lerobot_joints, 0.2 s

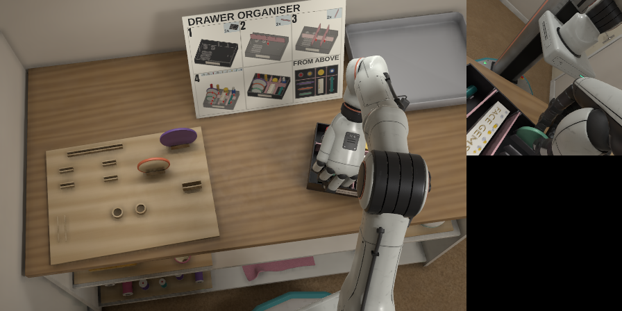R joints 30 34 95 -26 109 139, 456 -193 71, 9 17 -98, -86 51 1, 3, tips 21 57 176, 30 82 177, 5 81 176, -14 57 94, -30 56 85. Torso joints 490. Base. Camera 55 246 1391, 38 -15 -91, -39 -92 -1
{"j1.pos": 29.8, "j2.pos": 33.6, "j3.pos": 94.7, "j4.pos": -26.0, "j5.pos": 109.1, "j6.pos": 138.8, "grip.pos": 2, "thumb_x.pos": 21.0, "thumb_y.pos": 57.0, "thumb_z.pos": 176.2, "index_x.pos": 30.5, "index_y.pos": 81.6, "index_z.pos": 177.4, "middle_x.pos": 5.0, "middle_y.pos": 80.7, "middle_z.pos": 176.3, "ring_x.pos": -14.1, "ring_y.pos": 57.1, "ring_z.pos": 93.8, "little_x.pos": -30.4, "little_y.pos": 55.6, "little_z.pos": 84.7, "t1.pos": 490.4, "forward.pos": 0.0, "left.pos": 0.0, "turn_left.pos": 0.0}

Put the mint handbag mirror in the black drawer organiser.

{"j1.pos": 29.8, "j2.pos": 33.5, "j3.pos": 94.8, "j4.pos": -26.0, "j5.pos": 108.9, "j6.pos": 138.8, "grip.pos": 2, "thumb_x.pos": 21.0, "thumb_y.pos": 54.0, "thumb_z.pos": 176.2, "index_x.pos": 30.5, "index_y.pos": 83.6, "index_z.pos": 177.4, "middle_x.pos": 5.0, "middle_y.pos": 82.7, "middle_z.pos": 176.3, "ring_x.pos": -14.1, "ring_y.pos": 57.6, "ring_z.pos": 93.6, "little_x.pos": -30.2, "little_y.pos": 56.0, "little_z.pos": 84.4, "t1.pos": 490.4, "forward.pos": 0.1, "left.pos": -0.3, "turn_left.pos": 0.0}
